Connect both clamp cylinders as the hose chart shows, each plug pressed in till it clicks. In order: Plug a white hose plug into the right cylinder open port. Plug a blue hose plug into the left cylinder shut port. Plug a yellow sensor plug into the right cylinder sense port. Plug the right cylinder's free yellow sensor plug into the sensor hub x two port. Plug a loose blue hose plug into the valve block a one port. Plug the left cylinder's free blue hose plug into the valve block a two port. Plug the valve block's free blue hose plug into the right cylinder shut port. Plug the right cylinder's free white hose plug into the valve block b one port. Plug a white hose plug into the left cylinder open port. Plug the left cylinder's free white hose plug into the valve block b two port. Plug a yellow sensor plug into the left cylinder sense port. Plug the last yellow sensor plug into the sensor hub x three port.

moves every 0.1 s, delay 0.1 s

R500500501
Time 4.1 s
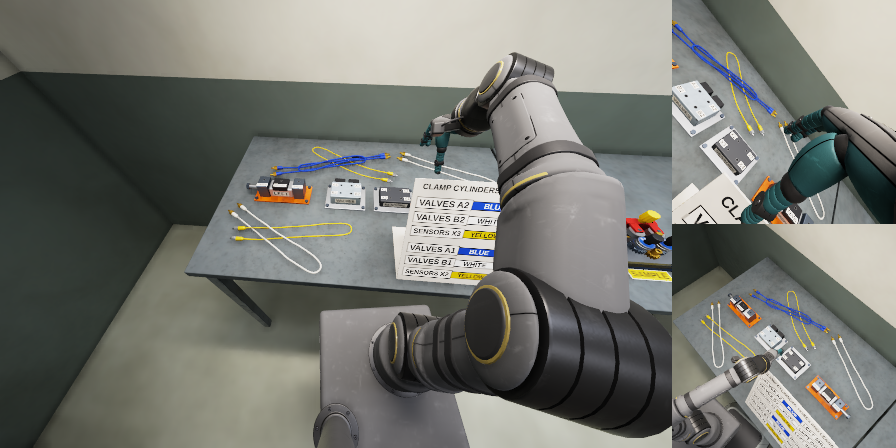C554 R555580357500600500494500600081t513490603i518589604m503590605e539544256

R500497501
R500490501e500491500
R501481501e500482500
R501473500e500475500
R501469500e500473501
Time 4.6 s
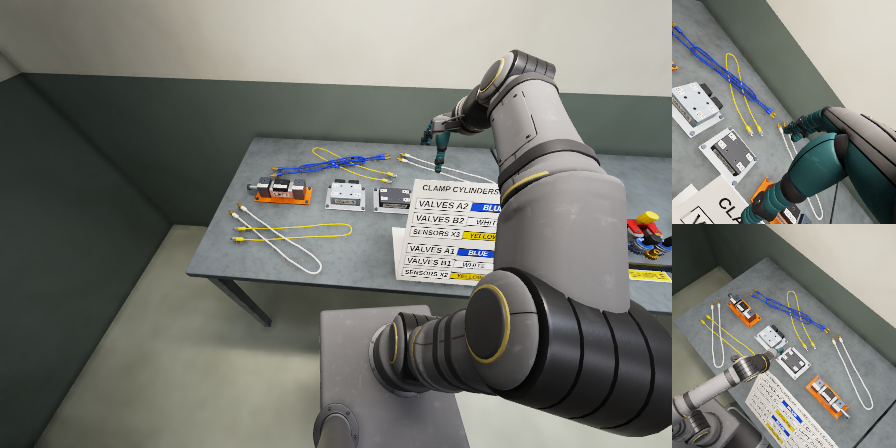C554 R555578357500600500494500600081t513490603i518589604m503590605e539543256

R500470501e500473500
R500477501e500473500
Re500480499
R501494501
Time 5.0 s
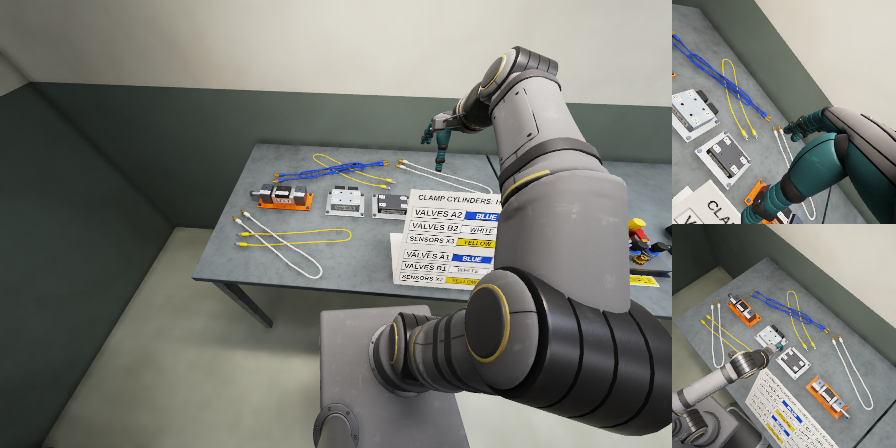C555 R555573355500600500494500600081t513490603i518589604m503590605e539539254

hold
hold
hold
hold
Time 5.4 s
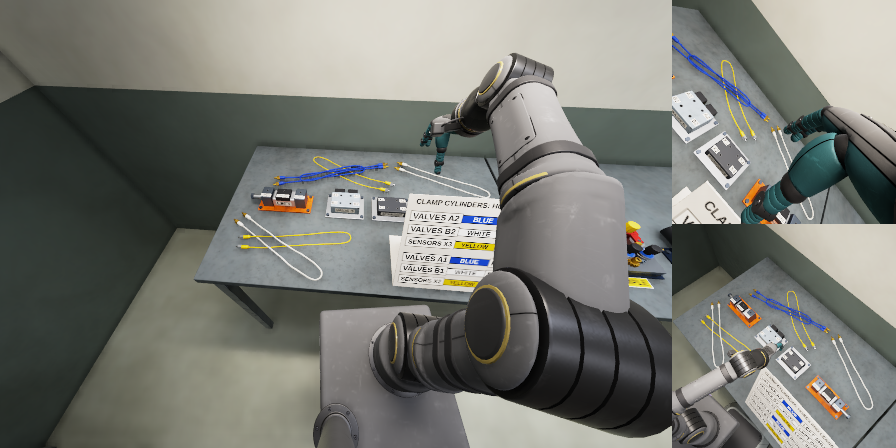C554 R556581358500600500495500600081t513490603i518589604m503590605e540545258

hold
hold
Ri501500500m501500500
Ri502500500
Rm502500500
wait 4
R505503511501503504500t500503501i500494501m500497500
R511506524502507508500t500508501i500488501m500491500
R519507541505512514500t500511501i500486501m500488500
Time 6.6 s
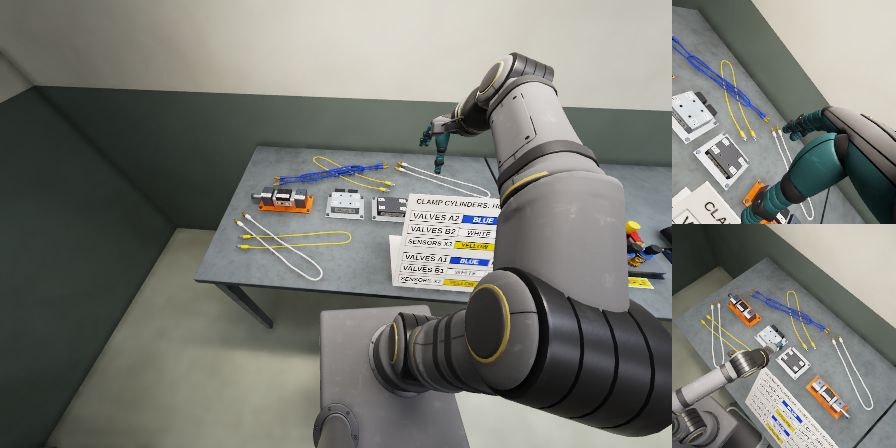C554 R557581359499600500495500600081t513490603i520587605m505589605e540544258

R526507554507515517500t500512500i500488500m500488500
R530509562508517519500t500511500i500489500m500488500
R531512565509517519500t500511500i500489500m500488500
R530519564510517518500t500513500i500489500m500488500
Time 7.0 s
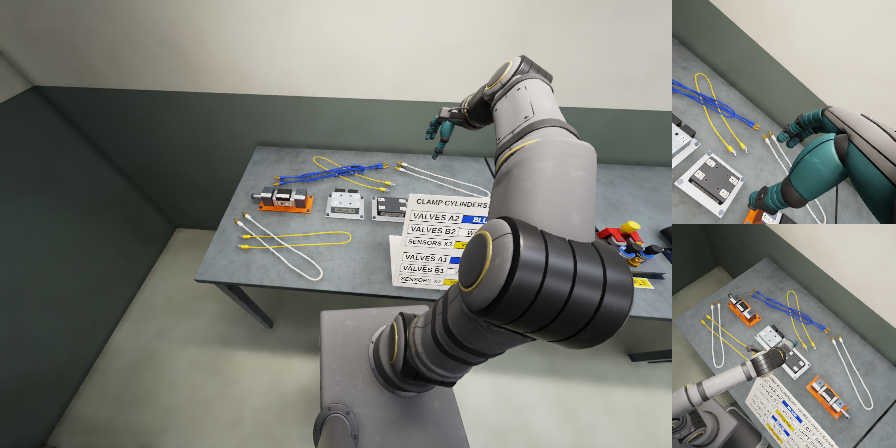C554 R562582371485599506508495600060t513502605i520573606m505576605e542545272

R529527560511516517500t500512500m500488500
R526539554511515515500t500511500i500494500m500495500
R523549547510513513500t500503500i500496500m500495500
R518558537509511510500t500503500m500497500
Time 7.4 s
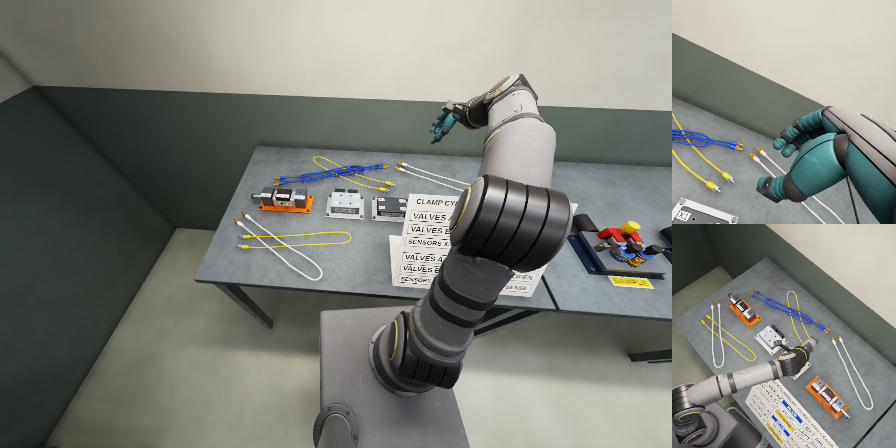C554 R571590394467592522529488595031t513517605i520560606m505561605e547549288

R514564527507509508500t500503499i500497499m500497499
R509560517t501513497i500493498m500493498
R505550509t500501500i501500500m500499500
R502532504i500502501
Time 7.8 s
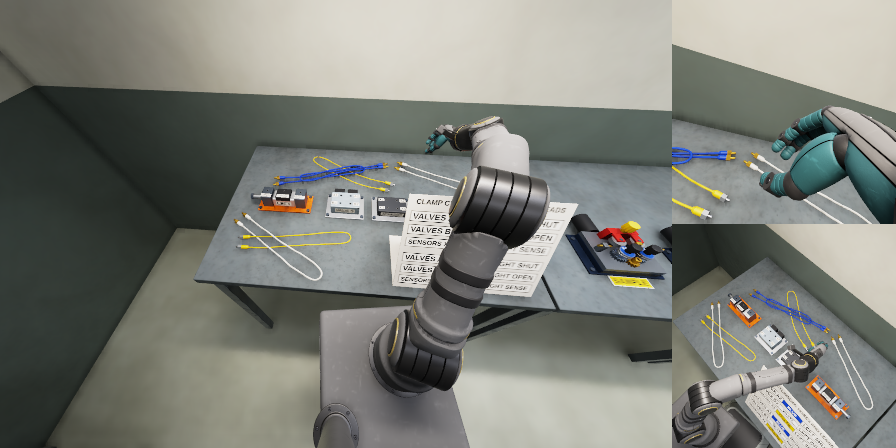C554 R576607404461586532539485591024t513521604i520557605m505558605e552554297

Ri500504501
hold
hold
hold
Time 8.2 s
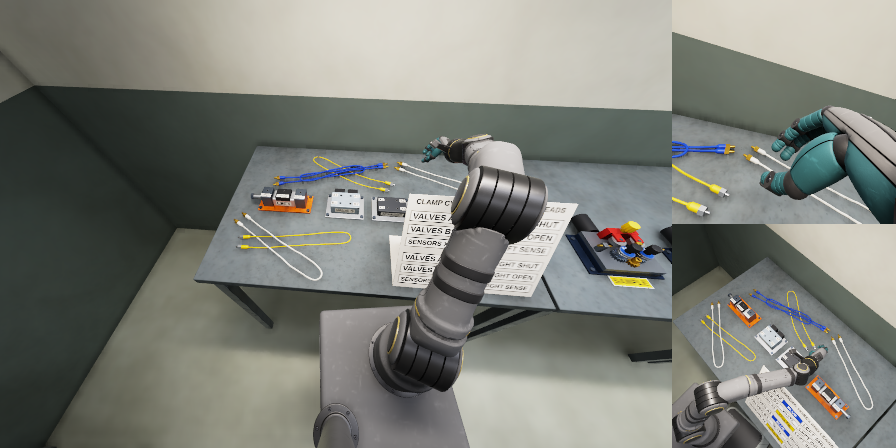C554 R577617405460585533541484590023t513521604i520557605m505557605e554556299

hold
B502504497
B509514489
B518526479
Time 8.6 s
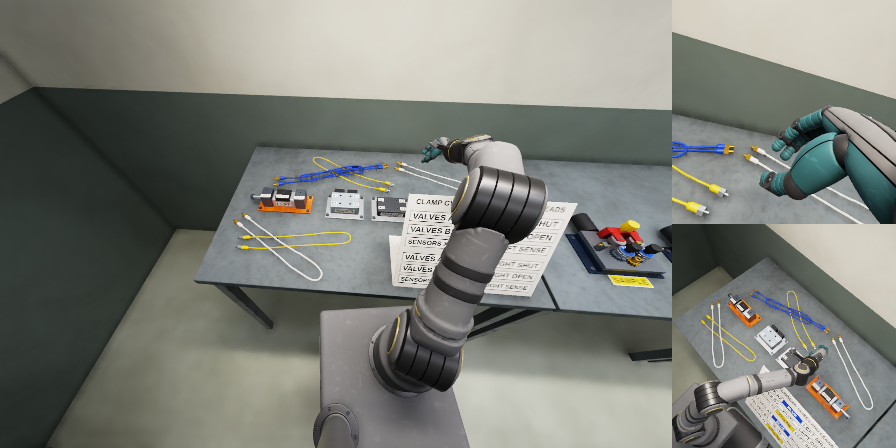C554 R576618405460585534541484590024t513521605i520558605m505557605e554556300

B525537470
B528542466
R499500501 B528542467
B523535472
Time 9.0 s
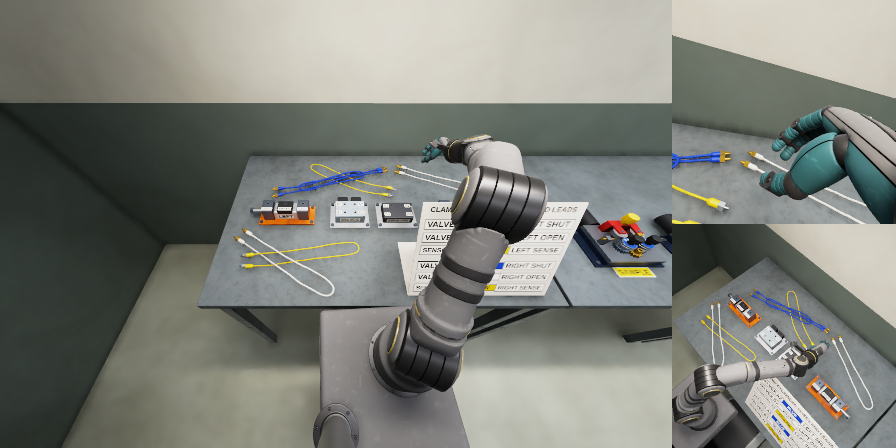C554 R573616404461585534542484589024t513521605i520558605m505557605e552555297

B516523481
B507511491
B504508498
B506512501
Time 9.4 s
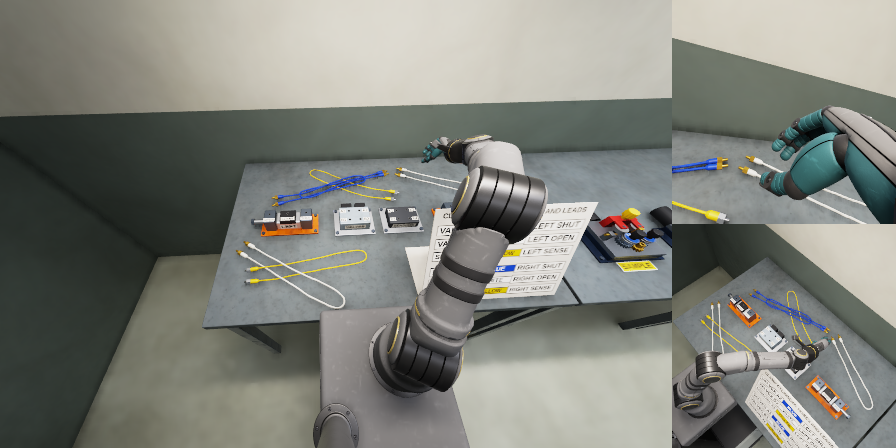C554 R577618407460586533540484590024t513521605i520558605m505557605e556557301

B508514501
hold
hold
hold
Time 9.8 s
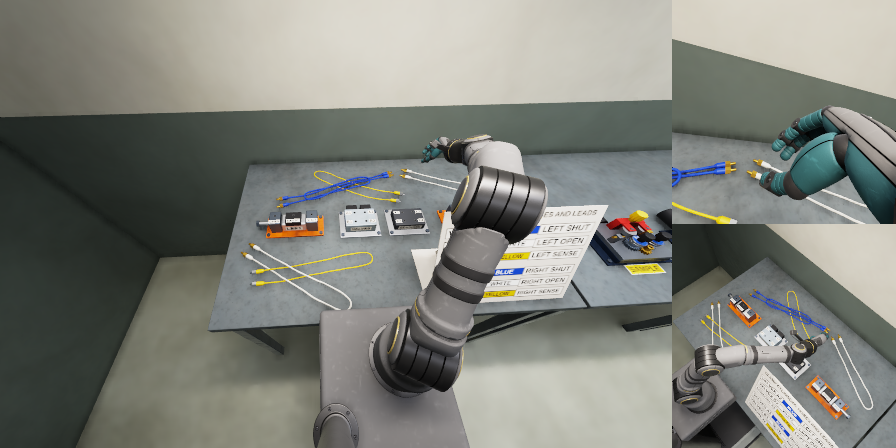C554 R576618406460586533540484590024t513521605i520558605m505557605e555557300

hold
hold
B501500500
B509500500
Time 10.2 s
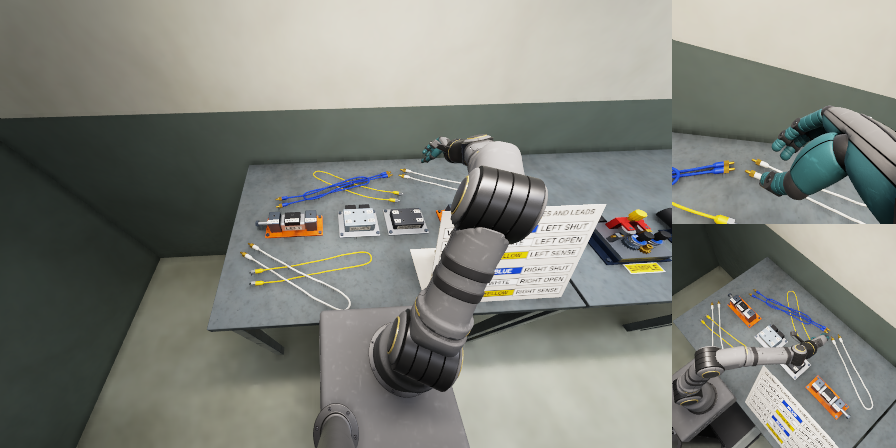C554 R575619407460585533541484590024t513521605i520558605m505557605e553557301

B522500500
B535500500
B546501500
B555501500
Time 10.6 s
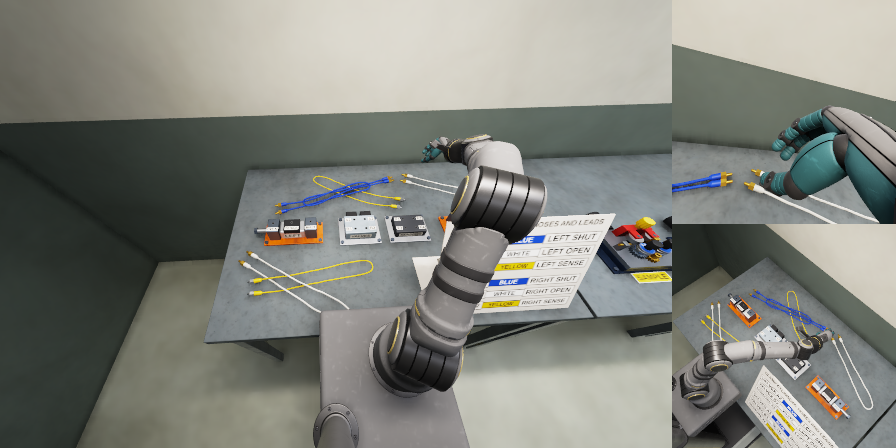C555 R573617403460585534541484590024t513521605i520558605m505557605e551556298

B560501500
B560500500
B556500500
B549500500
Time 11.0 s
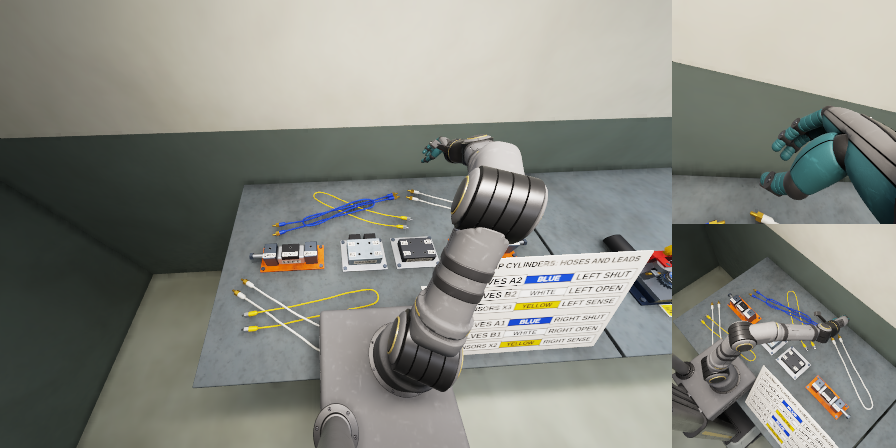C553 R570617412460586533540484590024t513521605i520558605m505557605e549555302

B539501500
B526501500
B512500500
hold
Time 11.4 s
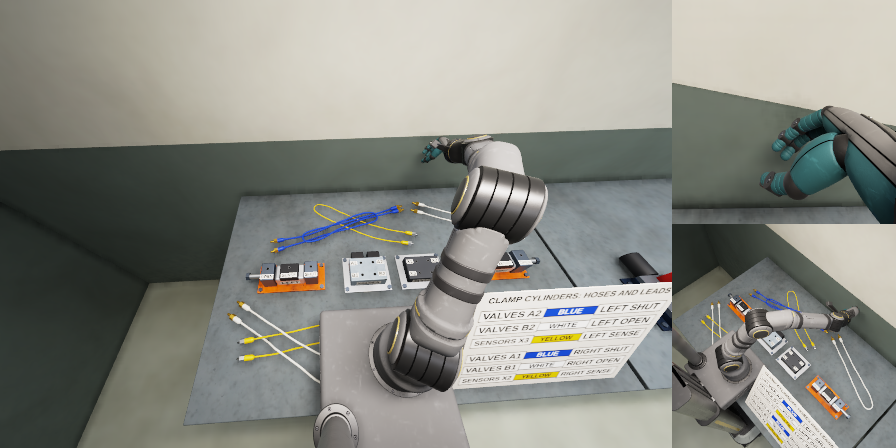C555 R576622400460586533541484590024t513521605i520558605m505557605e554560293

hold
hold
hold
hold
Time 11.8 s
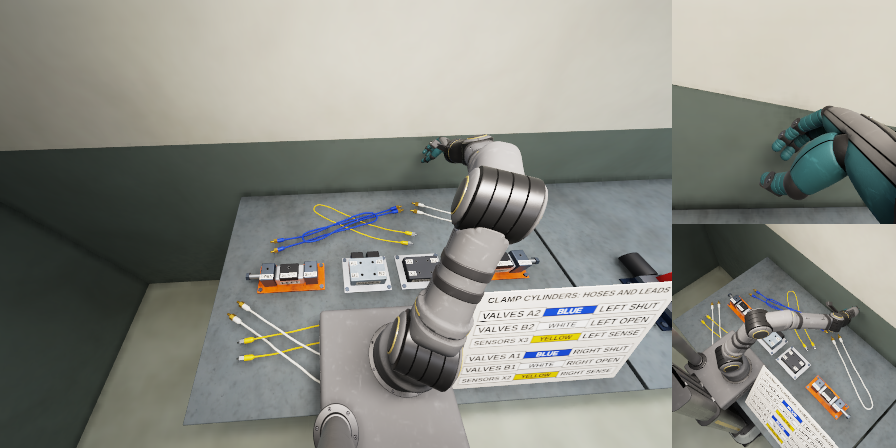C555 R576621401460585533541484590024t513521605i520558605m505557605e554560295

hold
R506497490
R512495479
R521499465
R527508456
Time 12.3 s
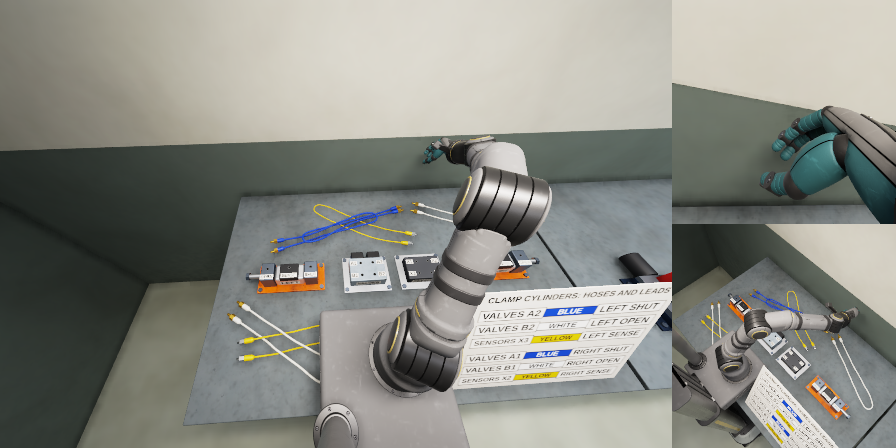C555 R577621398460585533541484590024t513521605i520558605m505557605e554559293

R526527457
R522544464
R514558475500500500500
R509565484
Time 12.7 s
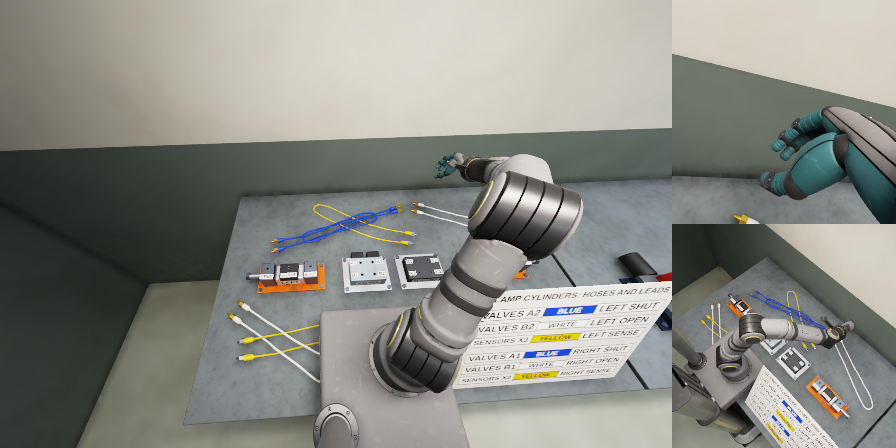C555 R585627385460585534541484590024t513521605i520558605m505557605e557557288

R504568490
R502568495
R500560498
R499548500
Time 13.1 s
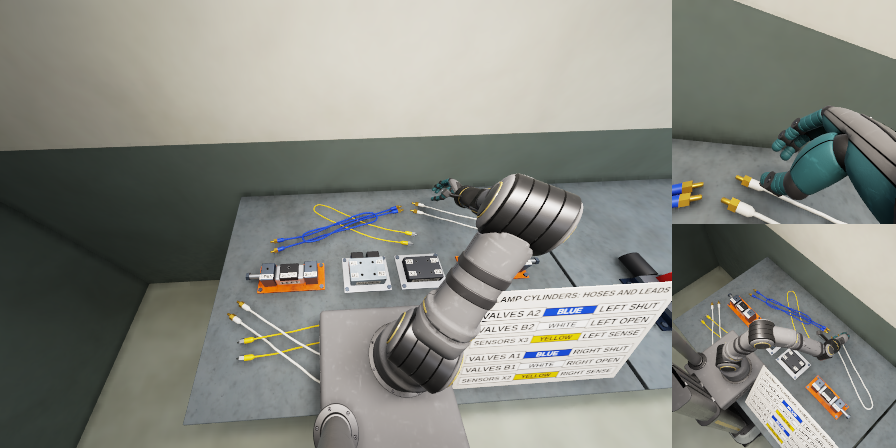C554 R586646385460585534540484590024t513521605i520558605m505557605e563560297

R499530500
R499515500
hold
hold
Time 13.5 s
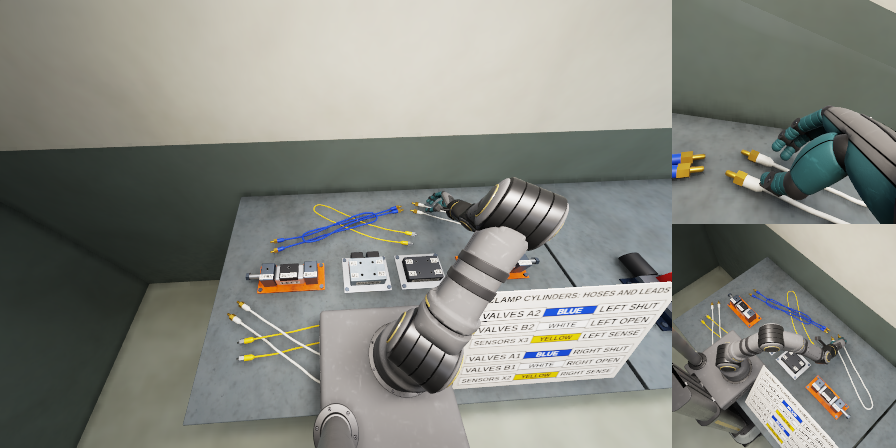C554 R586659385460585534541484590024t513521605i520558605m505557605e567566302

hold
hold
R497506503500498500500
R493512505500495500500
R489520508500493500500
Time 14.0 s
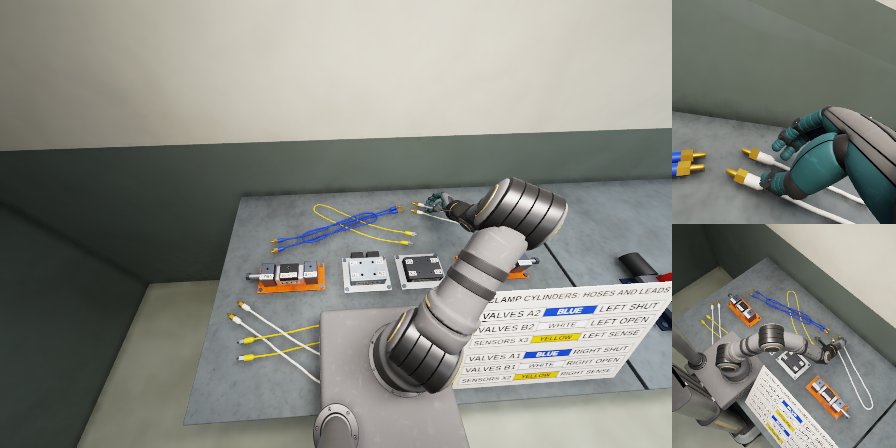C554 R585659385460585533540484590024t513521605i520558605m505557605e567566302

R487525509500492500500
R489525507500493500500
R492523505
R496518502
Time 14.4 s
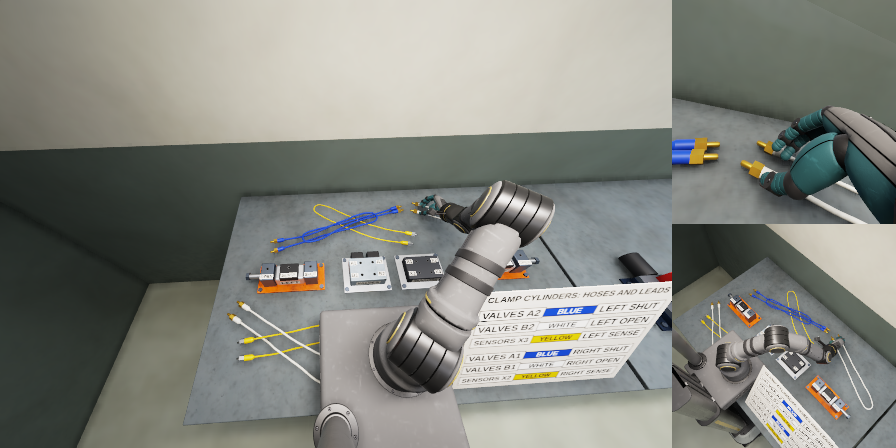C554 R582665387458585530534484593024t513521605i520558605m505557605e569572306

R498513502
hold
hold
hold
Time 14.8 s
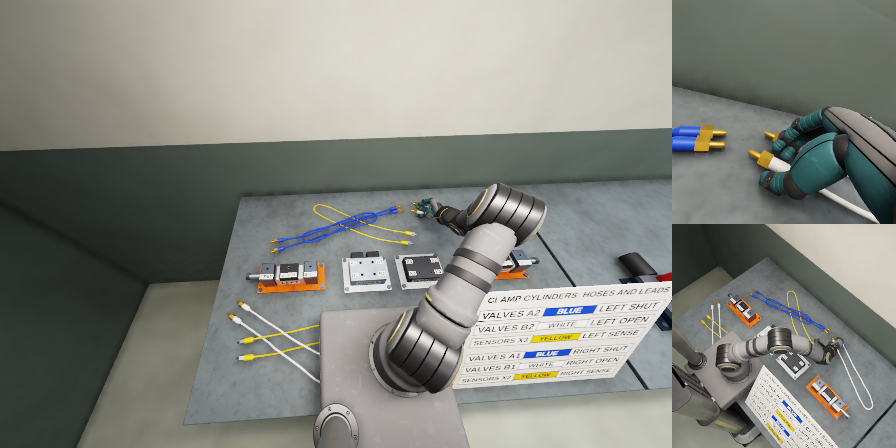C554 R581671388457585529531484594023t514521604i520558605m505557605e570575309

Rt498499500
hold
Rt497498500
Rt498503500i500495500m500495500
hold
Ri500494500m500495500
Rt498503501i500494500m500495500
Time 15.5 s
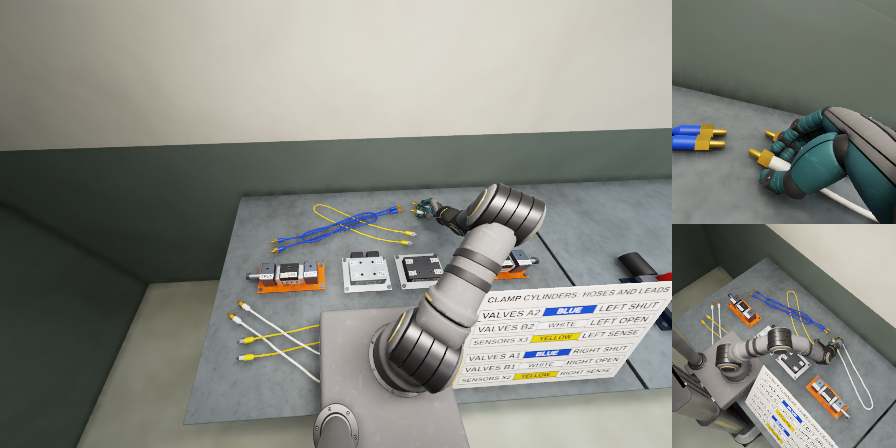C555 R582673384457585529531484594018t515524604i520554606m505554605e571577304

Ri500494500m500495500
Rt498503500i500494500m500495500
Rt498499500i500499500m500494500
Rt498506499i499496499m500497499
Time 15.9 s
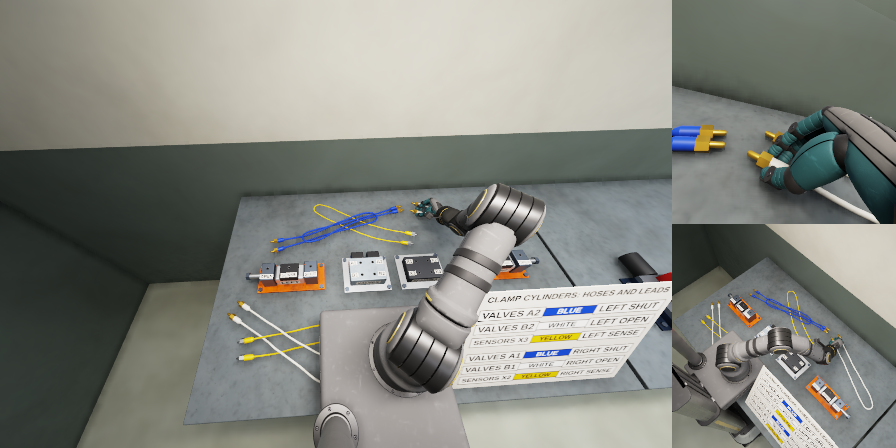C555 R582673384457585530532483593012t515525605i520550606m506550606e571577304

Rt499515495i498493497m499495497
Rt501523491i498489495m499492495
Rt501524491i498488495m499490495
Ri498487495m499489495
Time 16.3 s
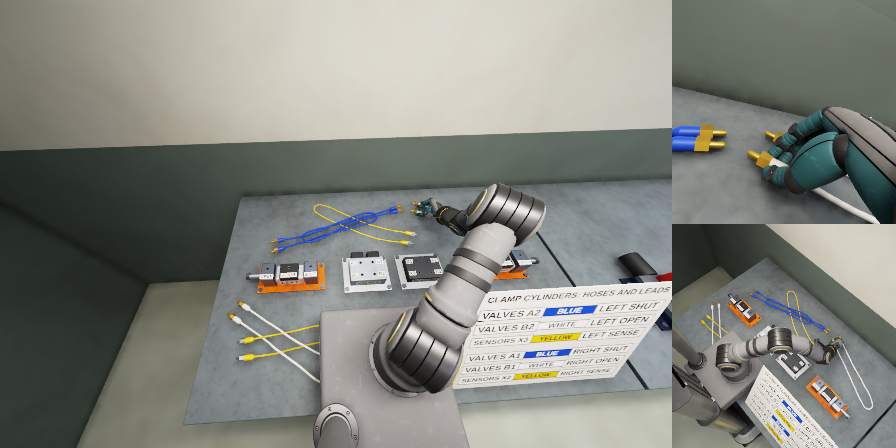C555 R582673384457585530532483593008t514528604i520548606m505549605e571578304

Rt501522491i497487495
hold
hold
hold
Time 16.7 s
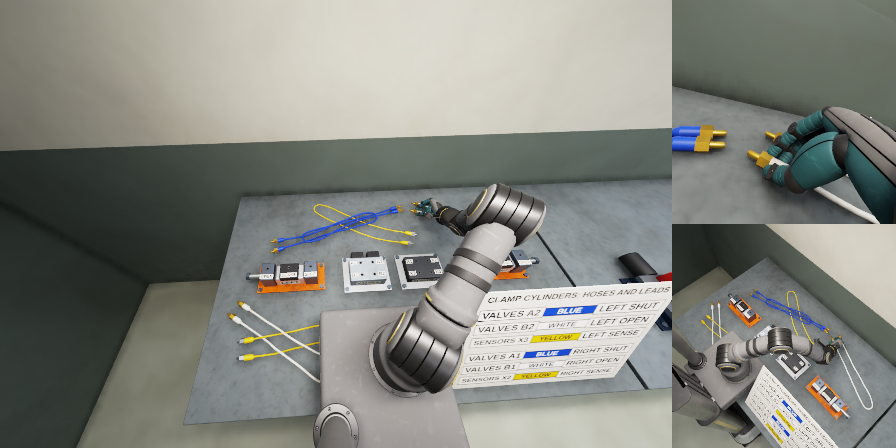C555 R582673384457585530532483593007t514528604i521548606m505549605e571578304

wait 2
R500501499
R500498499
R500492499
R500485500
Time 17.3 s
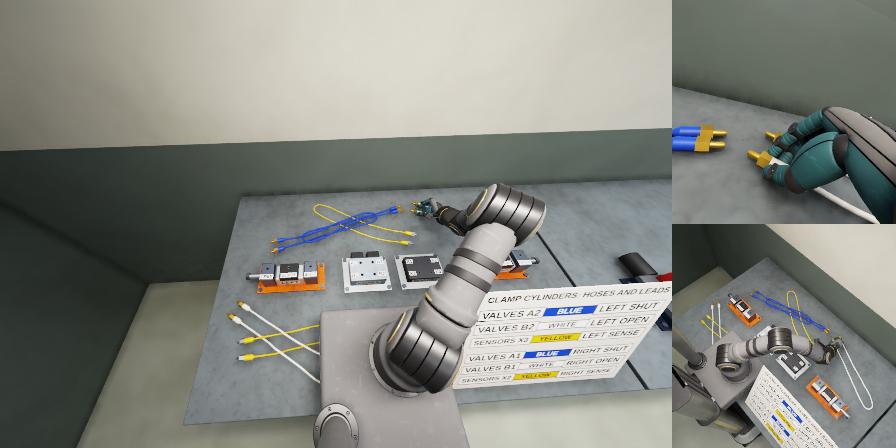C555 R582673384457585530532483593007t514529604i520548606m505549605e571577304

R503471497499500498500t502515494i498490496m500492496
R508454492498501494500
R517443484495503486500
R526443476492505478500t502518493i497490496m499492496
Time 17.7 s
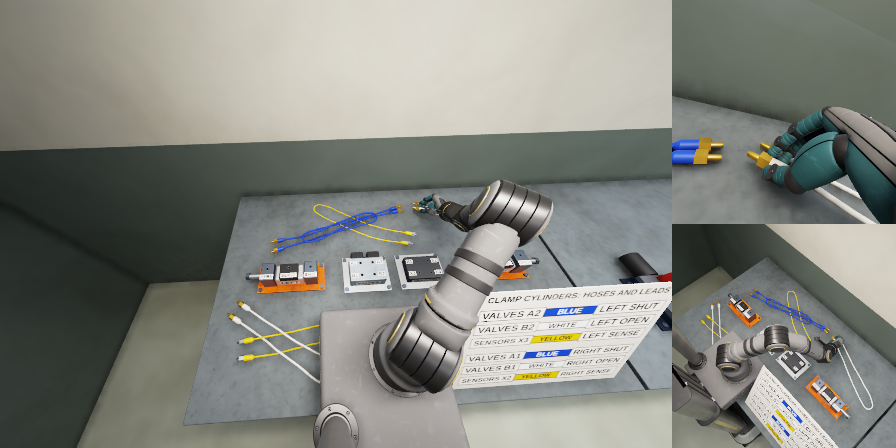C554 R581665388458586529531484594008t514528604i521548606m506549605e567569305

R535452469489506471500t502521492i497489496m498491496
R540462465487507468500t503523491i497488495m498490495
R544471462486507466500
R546479460485507466500
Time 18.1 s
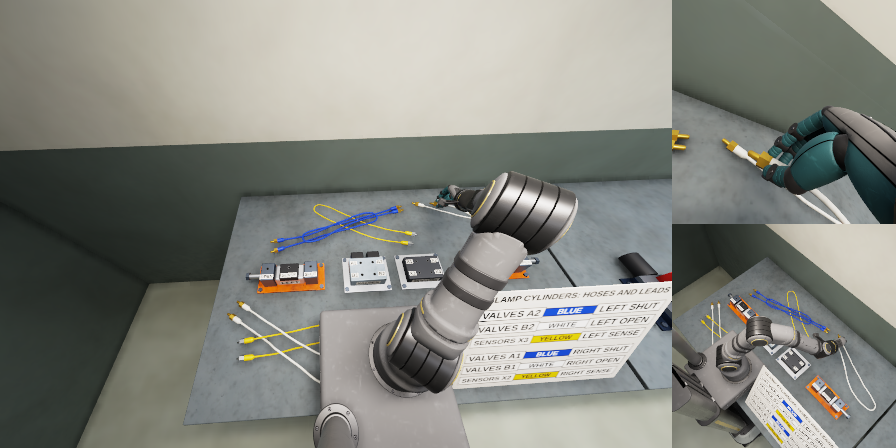C555 R592651375482596523532484593007t514528604i520548606m505548605e559559290

R548486459484507466500t502522491
R549492458484507467500
R549496458483507467500
R549500457482507467500
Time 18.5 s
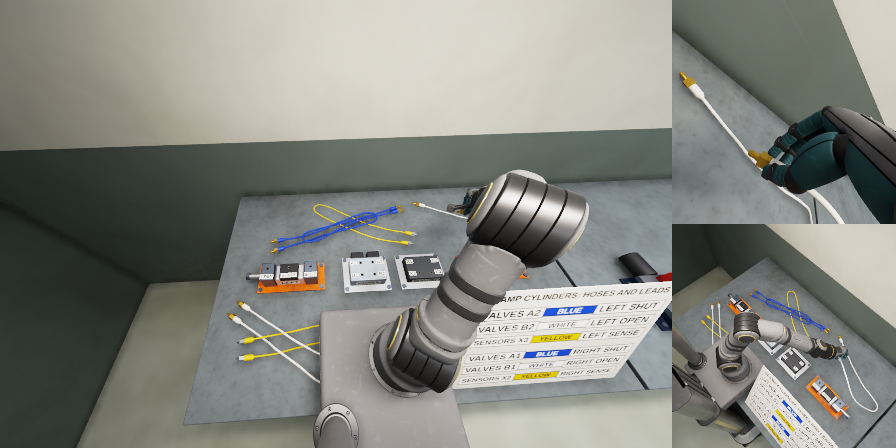C555 R610644360524597504534488593007t515528604i520548606m504548605e553554284

R549503458481507467500e506502502
R549507458481507468500
R548508459480508468500
R547510461480508468500
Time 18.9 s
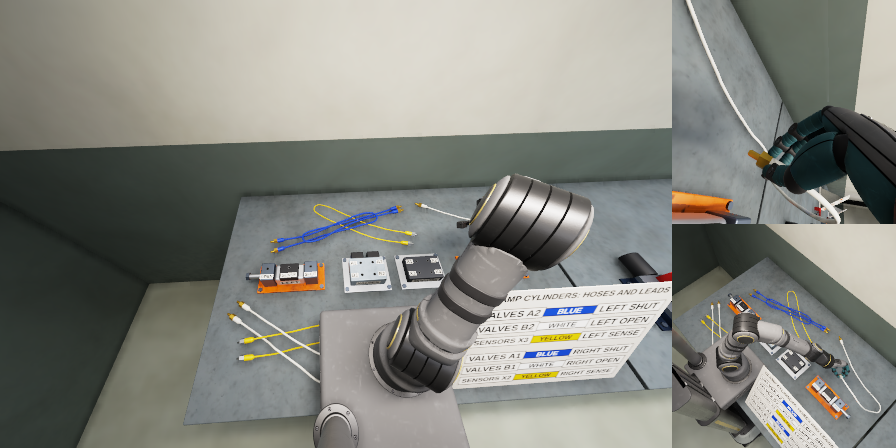C555 R625643348552584486537492592007t515528604i520548606m504548605e554554284

R542512465481507472500
R535513471485505478500
R525511479490503485500
R514508488t501519492i498488495m501493496
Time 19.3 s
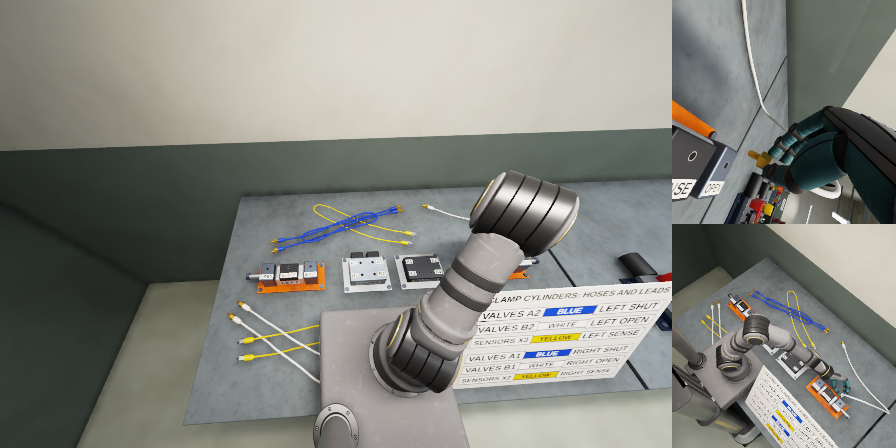C554 R638644340574558466543498590007t515528604i520548606m504548605e558557295

Rt500515494i498490496m501494497
R502501498
R501500499499500499500
Rt502516494
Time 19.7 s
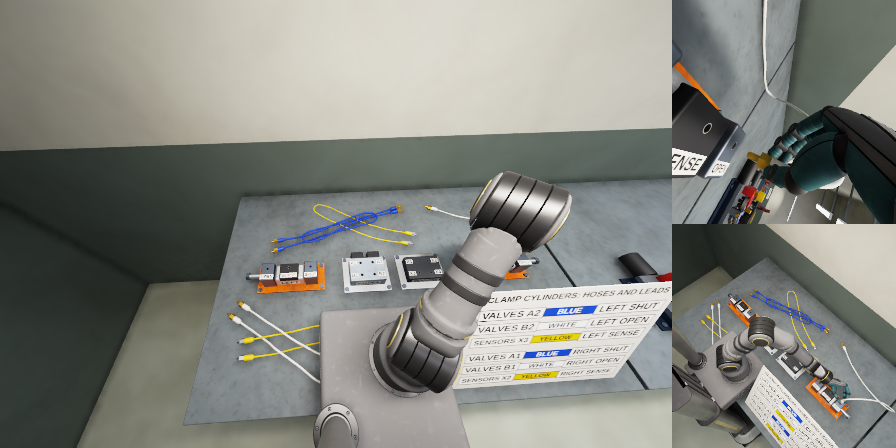C554 R643646335579548461544500590008t514527604i520547605m506548605e560559298

hold
hold
R500503501502500502500
R500506501504500503500
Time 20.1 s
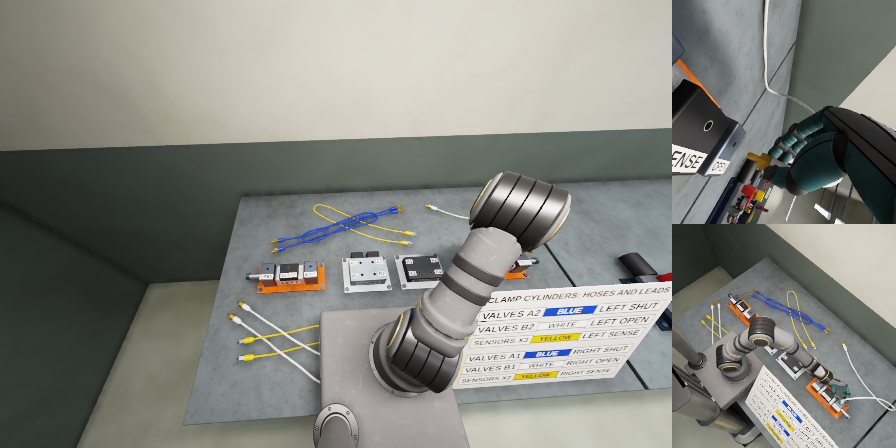C554 R644646335579547461544500590008t513527604i520547605m506548605e560559298

R500508501505500503500
R500509501505500503500
R500508501t503516495
R500507501
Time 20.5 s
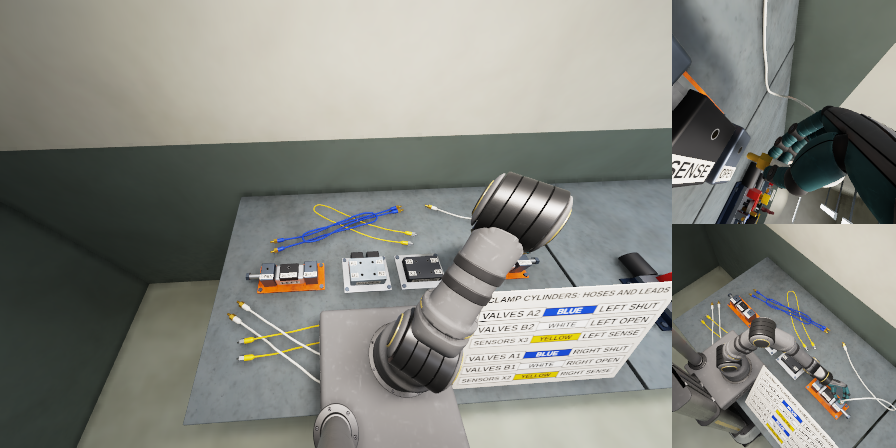C554 R644648335577552463544497590008t513527604i520547605m506548605e561560298

R500507500
R500507500
R500507500
R500507501
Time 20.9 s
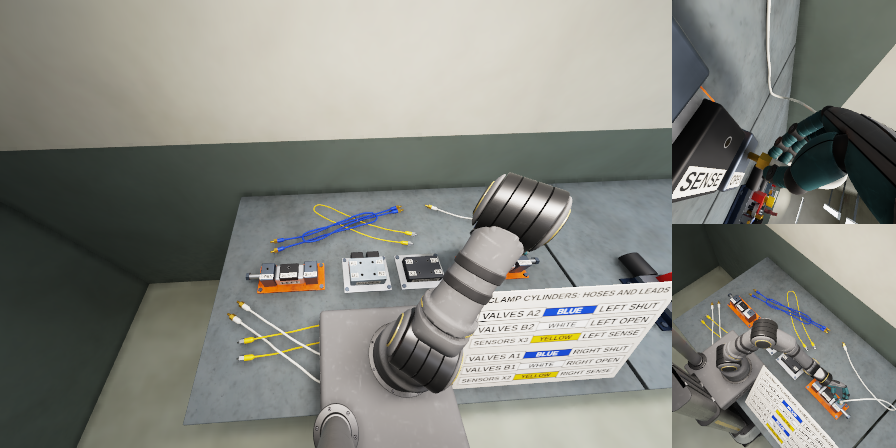C554 R644650335577553464545496589008t514527604i520547605m506548605e562561299

R500508500t504518494m499493497
R500509500t505520492i498490496m499492496
Rt506522491i498489495m499490495
Rt506523490
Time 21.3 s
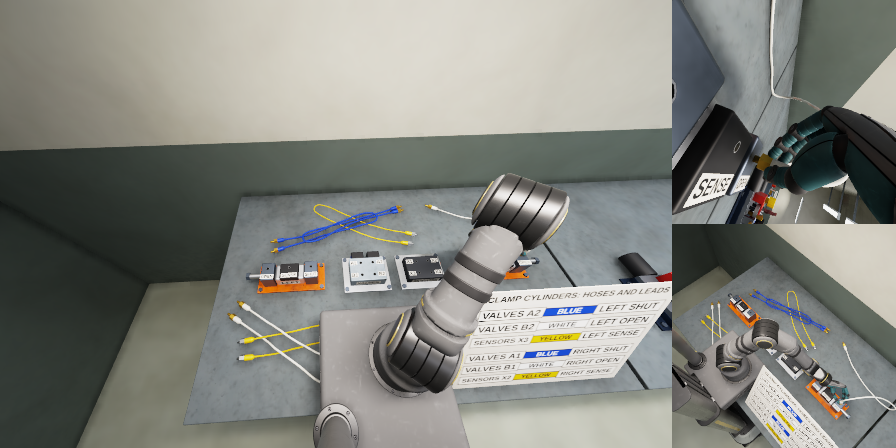C555 R645654331577553464545496589008t513527604i519547605m505548605e564564295

Rt506523491
hold
hold
R500503500t503512496i499494498m500495498
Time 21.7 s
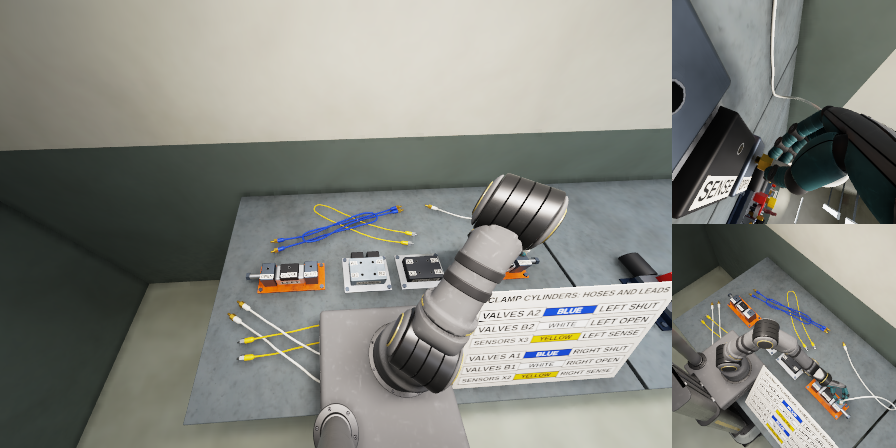C555 R645655331577553464545496589007t512528604i519547605m505548605e564564296

R500502500t501500500i500501500m500499500
R500501500t500499500m500501500
R500498500t501499500i500502500m500502500
R500492500497500497500t501498500i500502500
R500487500494501493500t501498500i500503500m500502500
R500486500493501491500t500496500i500504500m500504500
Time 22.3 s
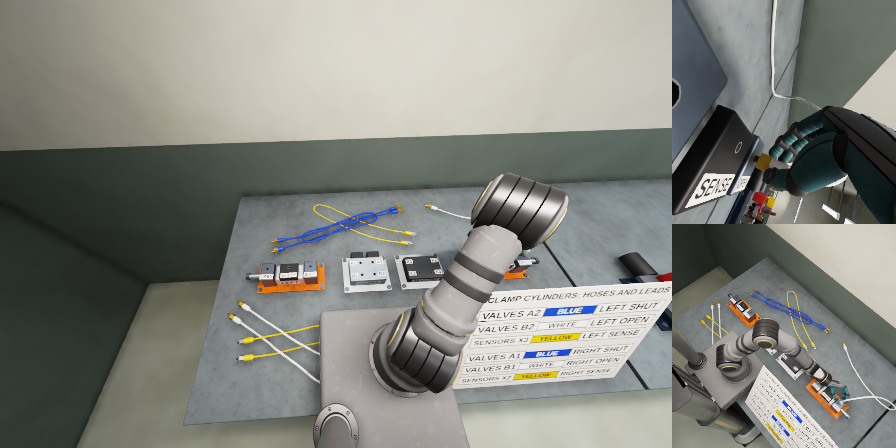C554 R643652335578551463544497590012t512525604i520549605m505551605e562562300

R500488500493500492500t500498500i500503500m500503500
R501492500495500494500i500503500
Ri500502500m500501500
Rt501501500i500502500
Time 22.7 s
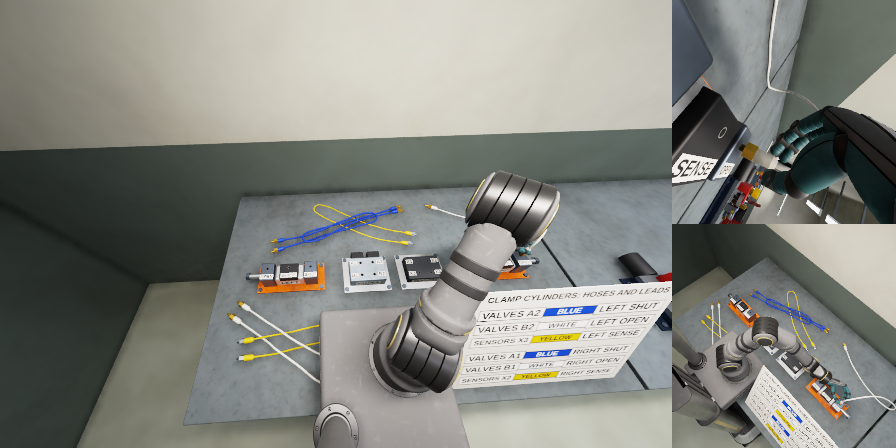C554 R644648335581542460545499590018t512523604i520553605m505554605e560561301

hold
hold
Rt500505500i500496500m500495500
hold
Rt500505500i500496500m500494500
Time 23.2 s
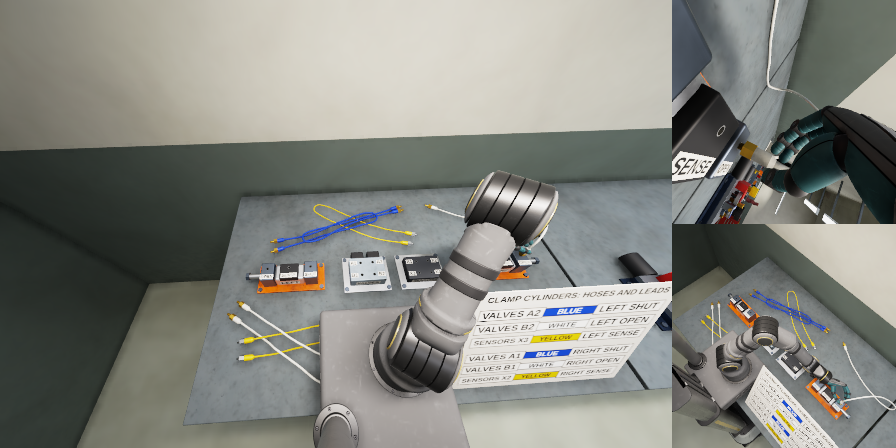C554 R644647335582541459545500589015t513525604i520553605m505553606e560562301

Rt500504500i500495500m500494500
Rt500504500i500495500m500494500
R499500500t500504500i500501500m500494500
Rt500499500m500493500
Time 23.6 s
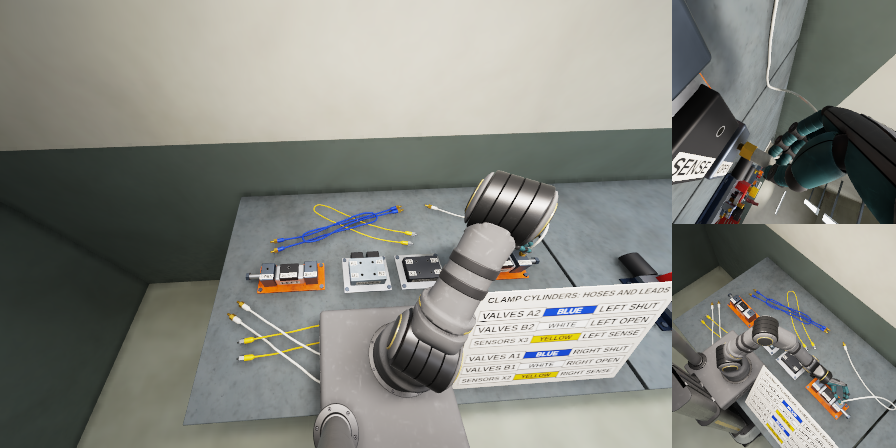C554 R644647335582541459545500589006t513529605i520549606m506547606e560562301

Rm500493499
Rt500504499i500499500m500497498
Rt501517495i499493498m499493495
Rt503527489i498487495m498489492
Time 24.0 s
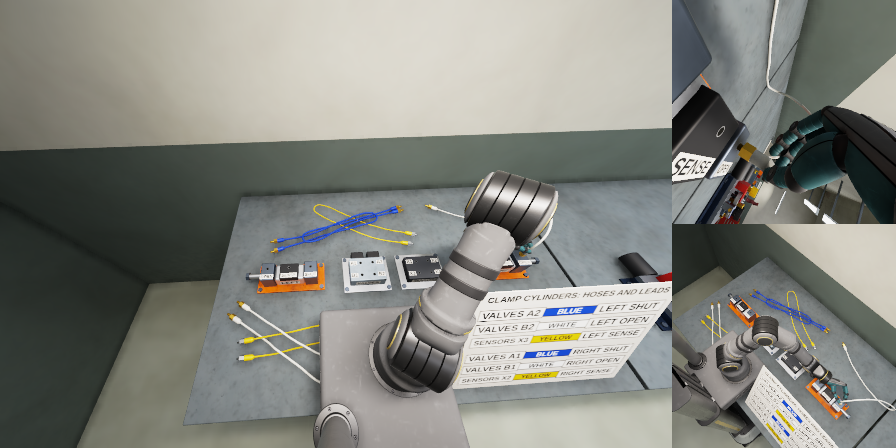C554 R643647335582541459545500589007t513527605i520550606m506544606e560562301

Rt504531485i498487494m498485491
Rt504532483i498487494m497484490
Rt504527488i498491497m499486492
R501501500t503522491i499494498m499488494
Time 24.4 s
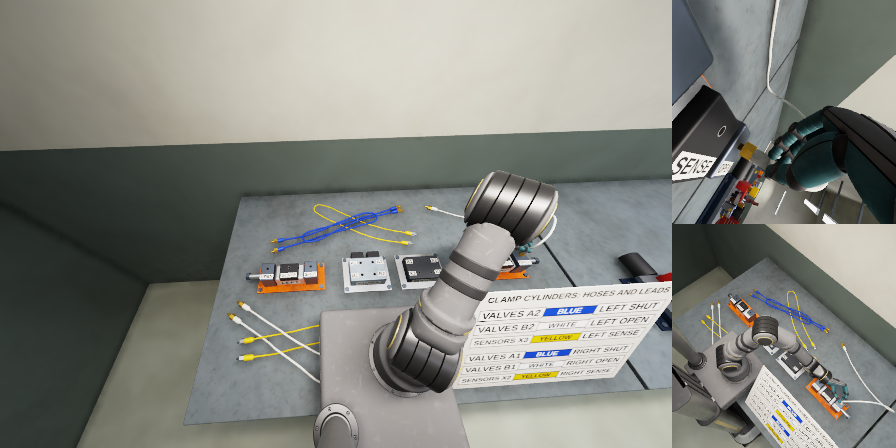C555 R645650330582541459545500589002t512530605i519545604m505544606e561564297

R502502500t502517494i499496499m499491495
R502504499t502512496i500498499m500493496
R502507499t501509497i500499500m500494497
R502510499
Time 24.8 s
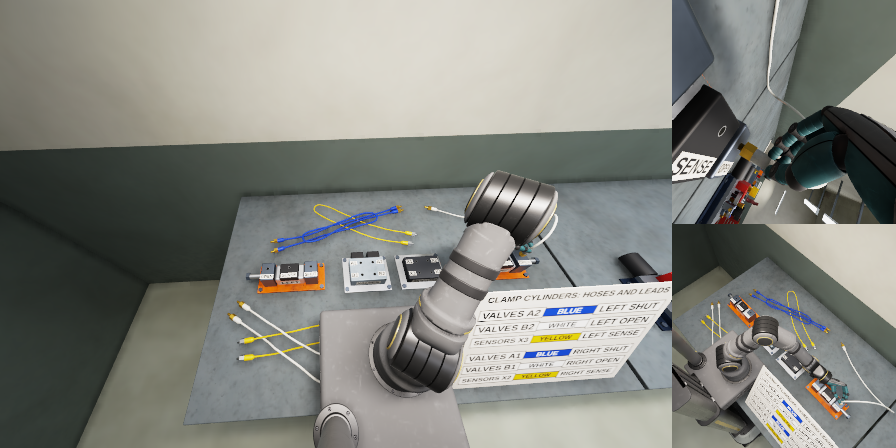C555 R645650330582541459545499589003t512530605i519546604m505545606e561564297

R502512499
R501513500
R501513499
R501511499
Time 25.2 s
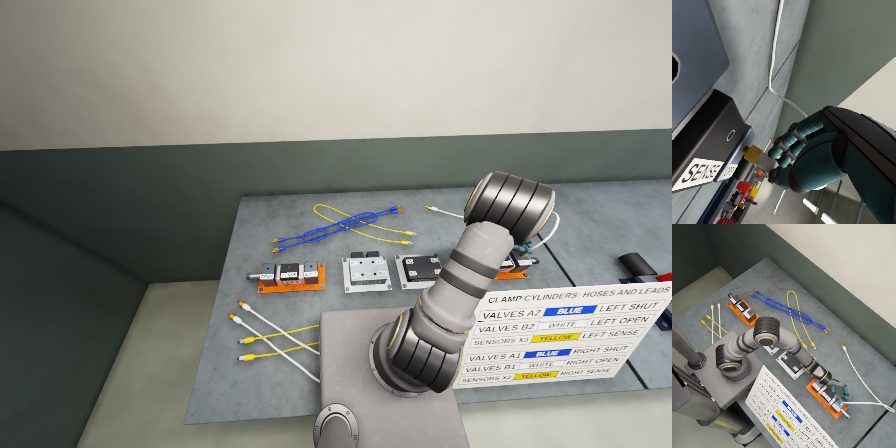C555 R645652330582540459545499589004t507529604i520546605m505546606e563565298

Rt507512497m500492496
Rt508514497i499498499m499491496
hold
Rt509516496i499497499m499489496
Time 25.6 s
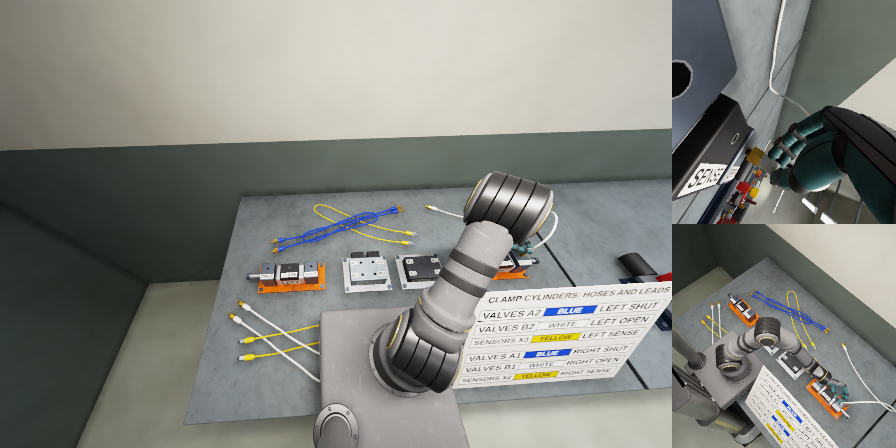C555 R646652331582540459545499589005t505529604i519546604m505546607e563566299

hold
Rt510517495i500496499m500488495
Rt510518494i500495498m499487493
Rt510519494i499495498
